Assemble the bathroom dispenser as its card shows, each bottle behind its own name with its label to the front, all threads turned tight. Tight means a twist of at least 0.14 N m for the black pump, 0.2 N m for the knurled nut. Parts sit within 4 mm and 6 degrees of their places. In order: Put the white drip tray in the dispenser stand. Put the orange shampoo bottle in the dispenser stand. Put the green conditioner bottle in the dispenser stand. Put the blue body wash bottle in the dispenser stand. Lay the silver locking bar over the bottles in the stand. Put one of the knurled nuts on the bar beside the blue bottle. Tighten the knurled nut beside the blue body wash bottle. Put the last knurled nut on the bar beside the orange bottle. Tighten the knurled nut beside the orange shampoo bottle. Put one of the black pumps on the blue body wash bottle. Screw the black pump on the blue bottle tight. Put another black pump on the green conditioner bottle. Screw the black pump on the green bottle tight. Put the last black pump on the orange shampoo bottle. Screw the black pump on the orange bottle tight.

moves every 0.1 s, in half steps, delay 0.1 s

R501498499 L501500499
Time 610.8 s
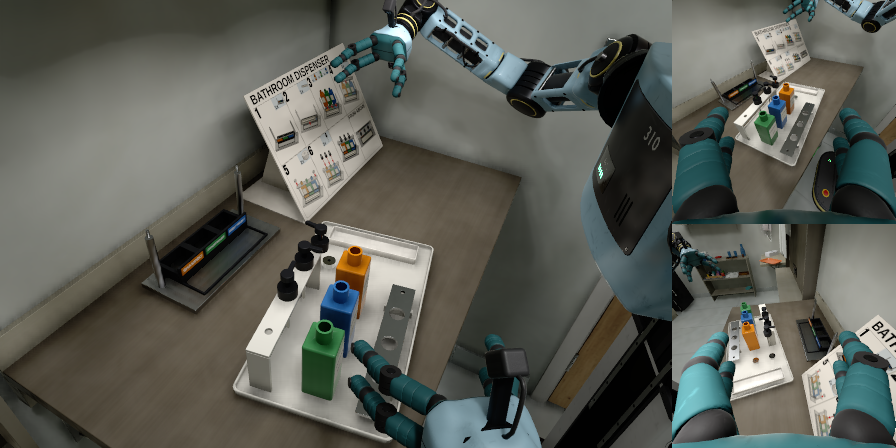C539 R519582465450538422417505555112t519434631i519566631m481566631r481434631e612592483 L526592310483536592599508515112t519566631i519434631m481434631r481566631e601610261

R500498497
R495492490493504499500
R486480479483508495500e497500500
R473464464467514489500e496500499
R463446449451520482500e494498500
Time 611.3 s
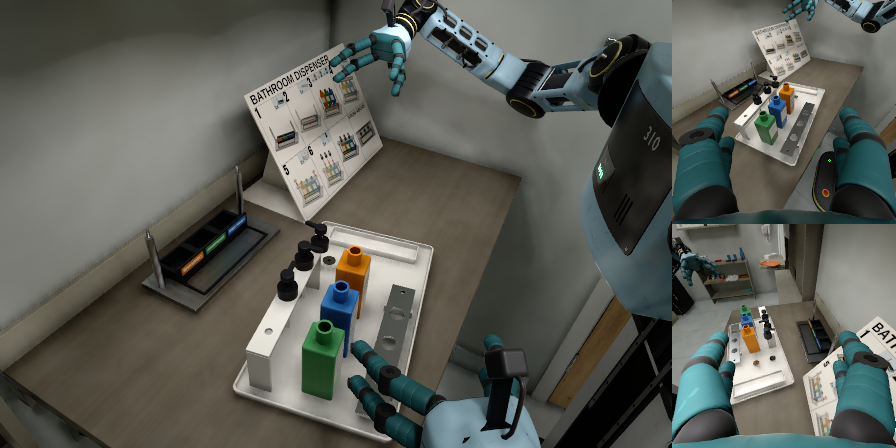C539 R518581463449536422418507557112t519434631i519566631m481566631r481434631e612592482 L526592310483536592599508515112t519566631i519434631m481434631r481566631e601610261

R454428435433524476500e491502497
R449414426414526466500e491502497
R446400420396524456500e487504496
R446392420378520444500e487504496
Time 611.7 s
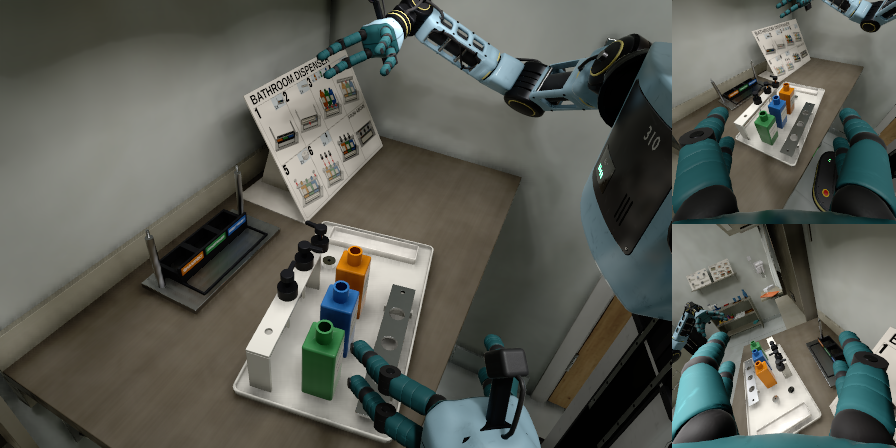C539 R510570454443517419428537559112t519434631i519566631m481566631r481434631e610592482 L526592310483536592599508515112t519566631i519434631m481434631r481566631e601610261

R448390424360514430500e484504496
R448400433344506418500e486504495 L503498500
R448416444331498406500e484506494
R449442455321490396500e484506494
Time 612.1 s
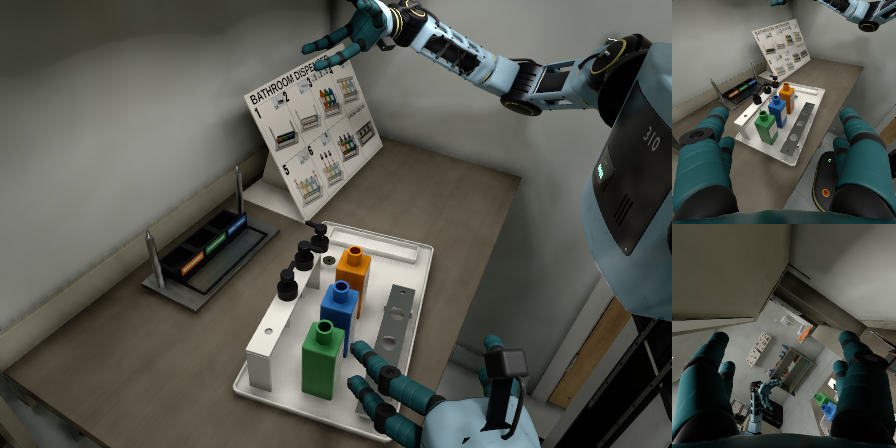C539 R501552441435482426457589516112t519434631i519566631m481566631r481434631e607591482 L526592310483536592599508515112t519566631i519434631m481434631r481566631e601610261

R449474464315484391500
R449514469312482385500
R455552469313482384500e483504495
R465592465319488384500e483502495
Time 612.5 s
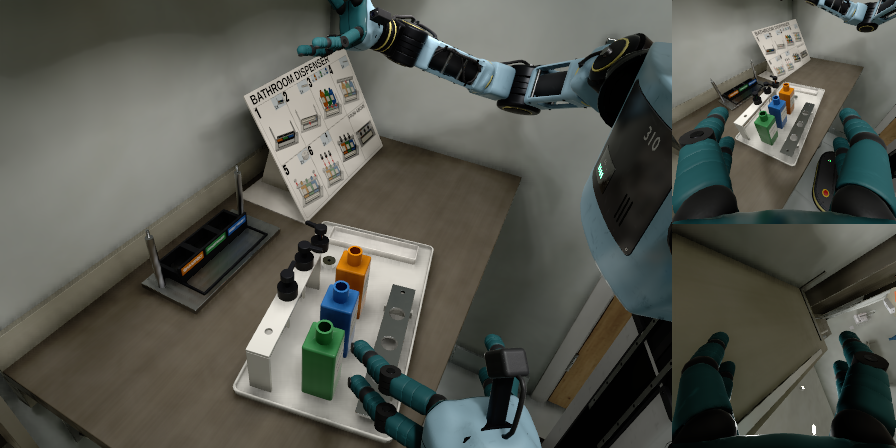C539 R491545435421461452512566426112t519434631i519566631m481566631r481434631e604592481 L526592310483536592599508515112t519566631i519434631m481434631r481566631e601610261

R480620460329496385500e484500496
R500642456342504389500e484496496
R519652453359514394500e484494499
R536652452379520401500e486494501
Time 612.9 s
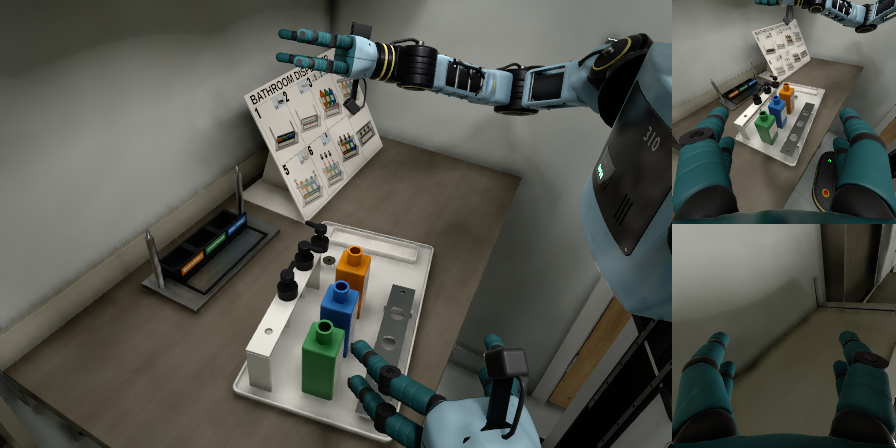C539 R486562430404486477527460412112t519434631i519566631m481566631r481434631e602593480 L526592310483536592599508515112t519566631i519434631m481434631r481566631e601610261

R551640454399526412500e487496499
R558624461419528422500e487494499
R558602469437526436500e490494499
R551578477456522451500e492496500
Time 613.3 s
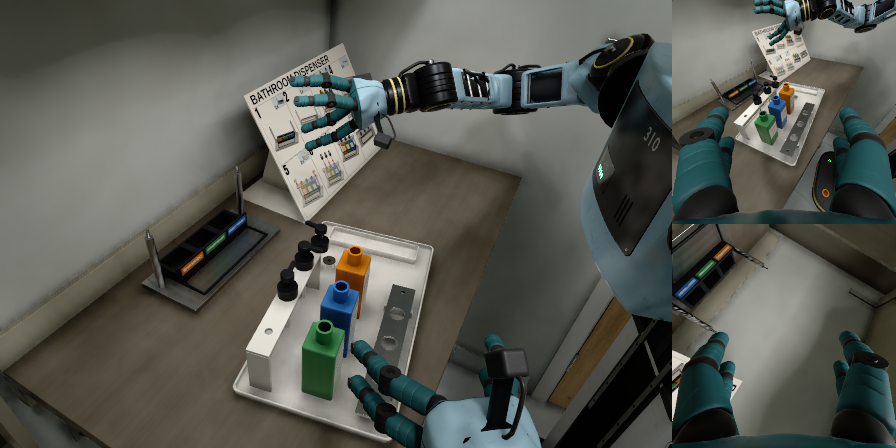C539 R492587423404525486483413454112t519434631i519566631m481566631r481434631e600592480 L526592310483536592599508515112t519566631i519434631m481434631r481566631e601610261

R539554484472516466500e493496499
R524530492485510478500
hold
hold
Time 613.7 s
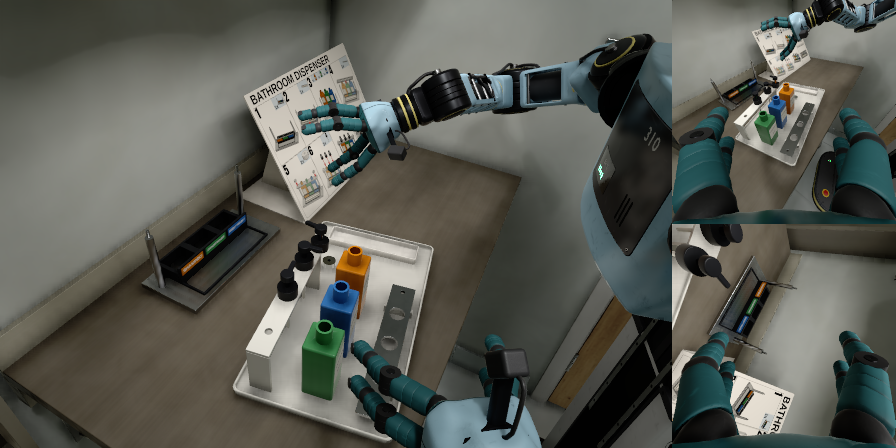C539 R499598420411544489459412476112t519434631i519566631m481566631r481434631e599592480 L526592310483536592599508515112t519566631i519434631m481434631r481566631e601610261

R503500500
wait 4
R504498501
hold
hold
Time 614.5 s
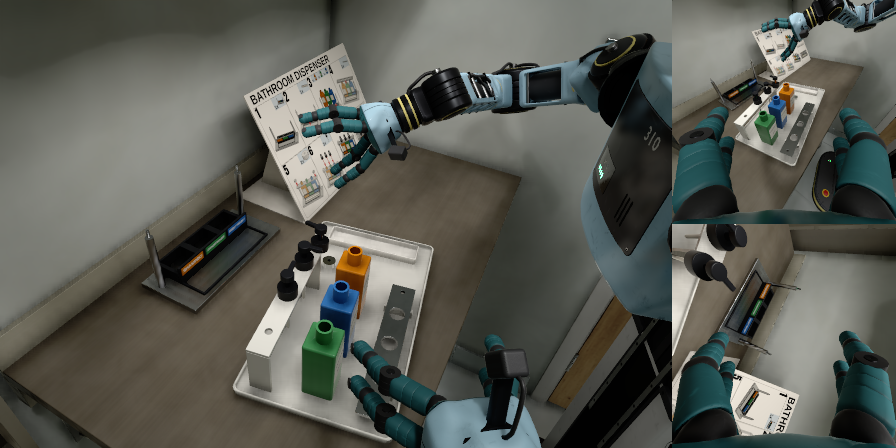C539 R500599420412546489457413477112t519434631i519566631m481566631r481434631e599592480 L526592310483536592599508515112t519566631i519434631m481434631r481566631e601610261

hold
B501501501
B507506510
B518515524
B529525538
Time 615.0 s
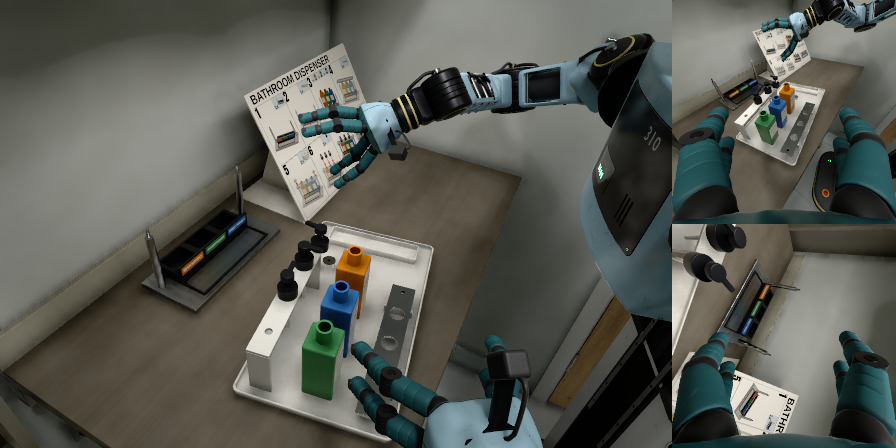C539 R499598418412546488458412477112t519434631i519566631m481566631r481434631e597591479 L526592309482536591598508516112t519566631i519434631m481434631r481566631e601610260

B537532550
B542537557
B543538558
B540536554
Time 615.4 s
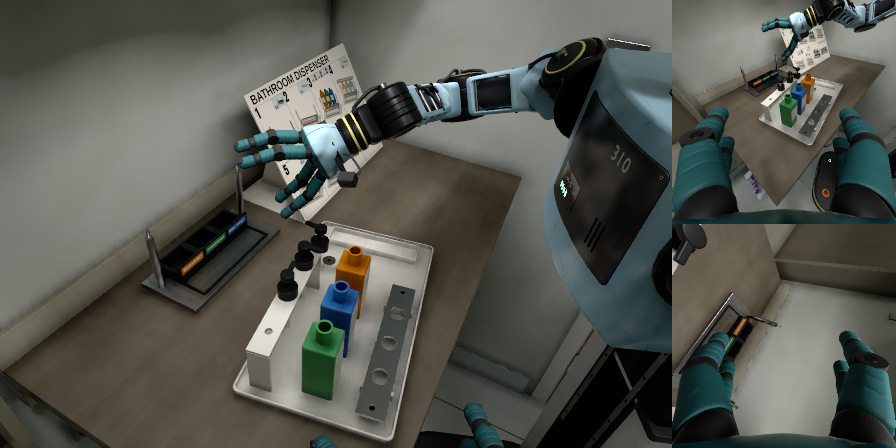C539 R474599390415546476461413471112t519434631i519566631m481566631r481434631e563592465 L516592286470536588595508529112t519566631i519434631m481434631r481566631e598610249

B534530547
B525522535
B514512519
R507498510499500501500
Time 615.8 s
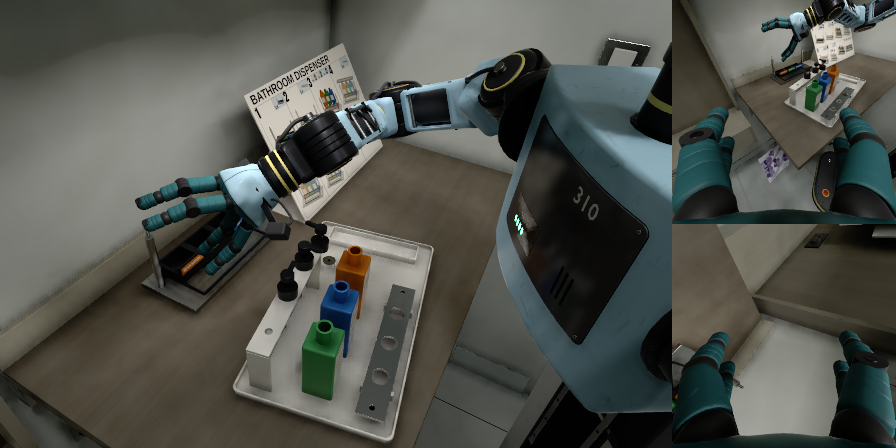C539 R454599358419546464465413465112t519434631i519566631m481566631r481434631e532591446 L510592261458536583590508542112t519566631i519434631m481434631r481566631e597610237

hold
hold
hold
hold
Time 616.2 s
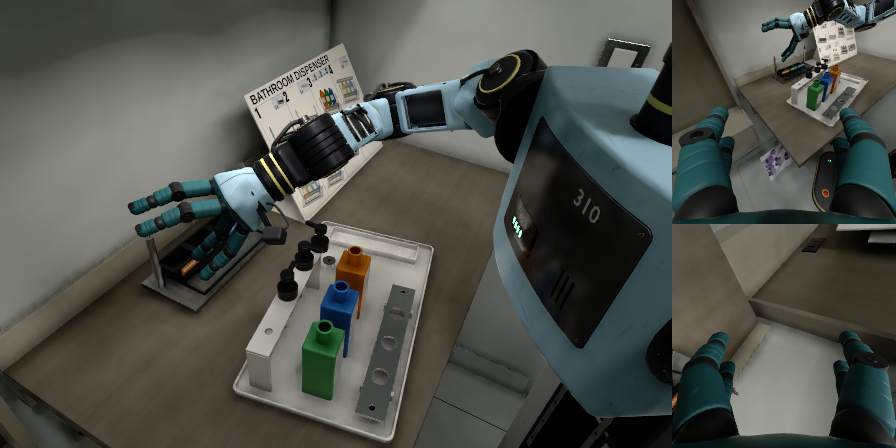C539 R454598358419545463466412466112t519434631i519566631m481566631r481434631e530591445 L511592261457536583590508543112t519566631i519434631m481434631r481566631e597610236

hold
hold
hold
hold
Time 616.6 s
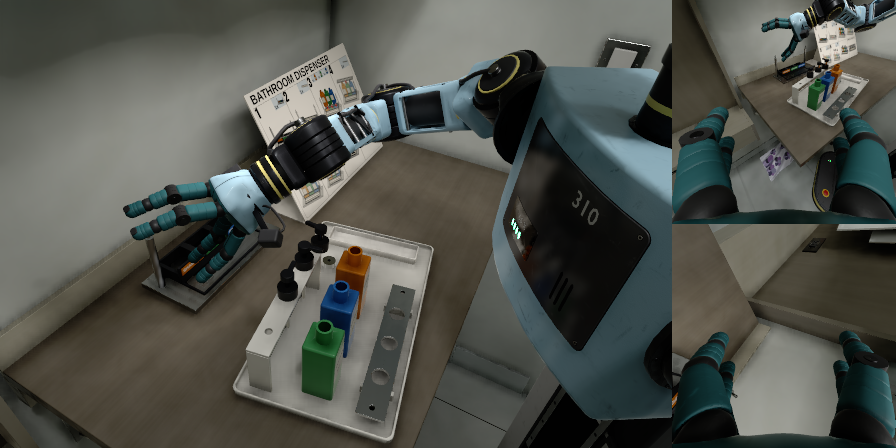C539 R453599357419546463466413465112t519434631i519566631m481566631r481434631e530592444 L510592260457536583590508543112t519566631i519434631m481434631r481566631e597610236

hold
hold
hold
hold
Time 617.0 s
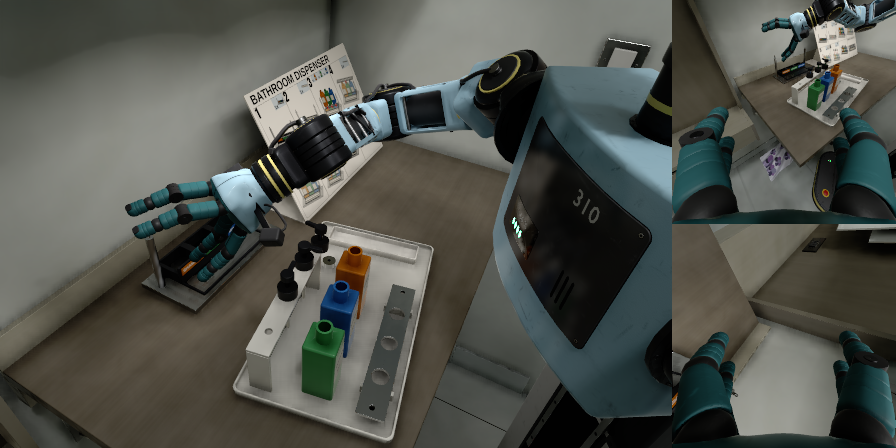C539 R453599357419546463466412465112t519434631i519566631m481566631r481434631e530592444 L510592261457536583590508543112t519566631i519434631m481434631r481566631e597610236

hold
R503490503e500492500 L503490503e500492500
R501476501e500476500 L501476501e500476500
R501458501e500458500 L501458501e499458499
R501442501e497446500 L503442500e497446497
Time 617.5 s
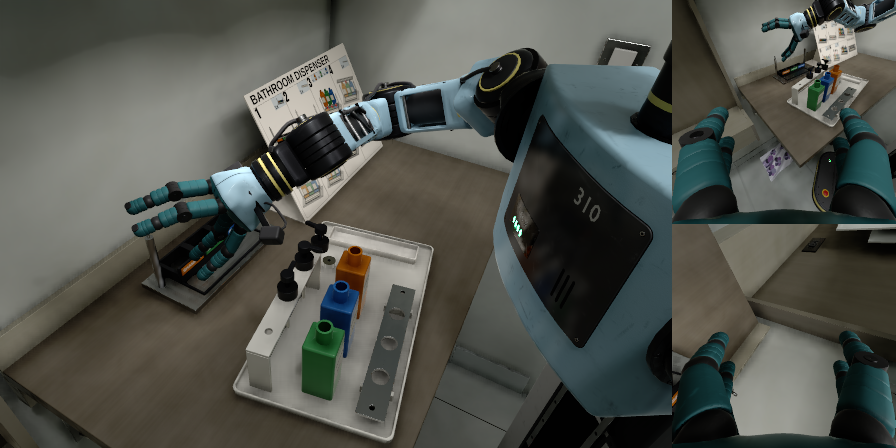C539 R453597357419546463466412465112t519434631i519566631m481566631r481434631e530590444 L510591261457536583590508543112t519566631i519434631m481434631r481566631e597609236

R503432500e496442499 L503432500e494442495
R503434500e496442499 L503434500e496442496
R503438500e499444499 L501438501e497444497
R501442501e500444500 L501444501e500444500
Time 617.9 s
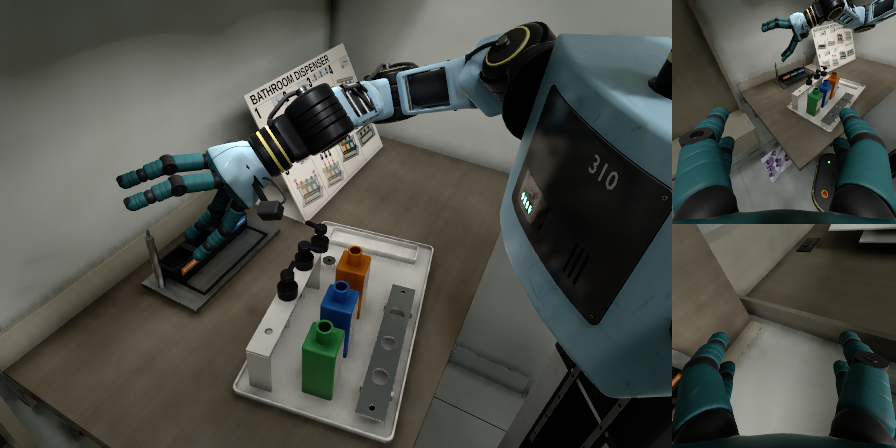C539 R453587357419546463466412465112t519434631i519566631m481566631r481434631e529581444 L510581260457536583590508543112t519566631i519434631m481434631r481566631e596600235

R501444501e500444500 L503444503e500444500
R503444503e500444500 L503444503e500444500
R503450503e503448500 L503450503e503446503
R503464503e504456501 L501464501e503454506
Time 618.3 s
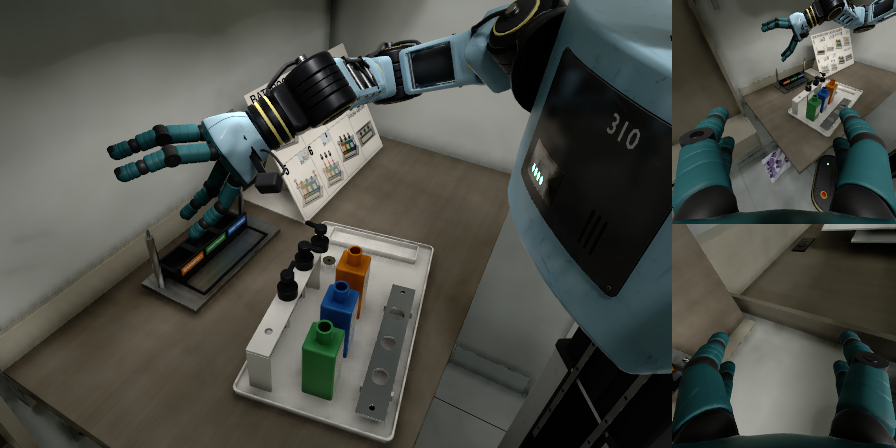C539 R453578357419546463466412465112t519434631i519566631m481566631r481434631e529572444 L510571261457536583590508543112t519566631i519434631m481434631r481566631e596591235

hold
L503492500
hold
hold
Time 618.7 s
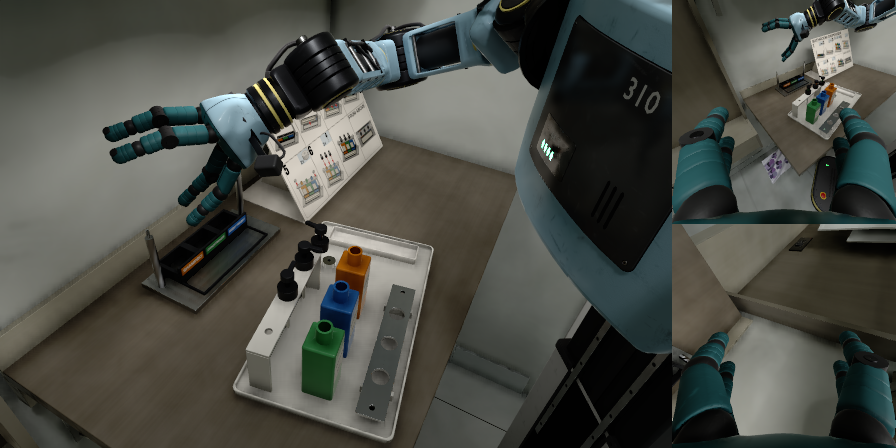C539 R453574357419546463466412465112t519434631i519566631m481566631r481434631e530567444 L510567261457536583590508543112t519566631i519434631m481434631r481566631e597585236

hold
R504498498499500499500
R508504491494498495500e501512493
R515512484487496485500e506530484
R523522475478496477500e515548475
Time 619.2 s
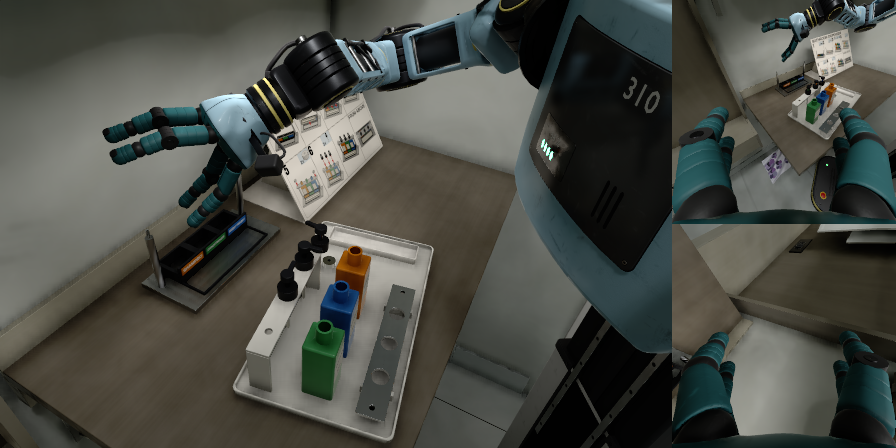C539 R453574356420547462465413467112t519434631i519566631m481566631r481434631e530567444 L510567260457536583590508543112t519566631i519434631m481434631r481566631e597585236

R530532471469496466500e527566468
R537538469459496459500e542580457
R543544477449496450500e565594448
R546550491440500444500e588600440
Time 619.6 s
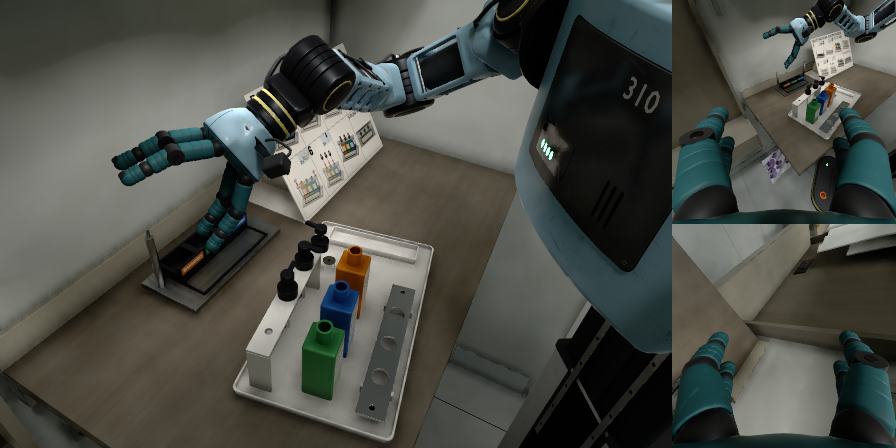C539 R458580351431553451449416481112t519434631i519566631m481566631r481434631e533576439 L510567260457536583590508543112t519566631i519434631m481434631r481566631e597585236

R547558514433506440500e614598433
R550566541428514439500e637588428
R552576570427524438500e658574423
R559588601427534441500e675552420
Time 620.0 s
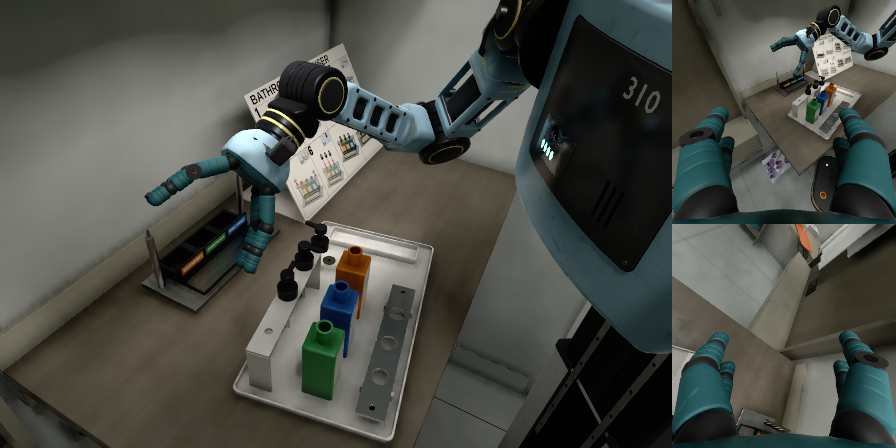C539 R466589353447551432423437512112t519434631i519566631m481566631r481434631e550592429 L510567260457536583590508543112t519566631i519434631m481434631r481566631e597585236

R571600629430542443500e682526418
R588606650439550449500e684500419
R604606662449554452500e675476423
R618598664460556460500e659458429
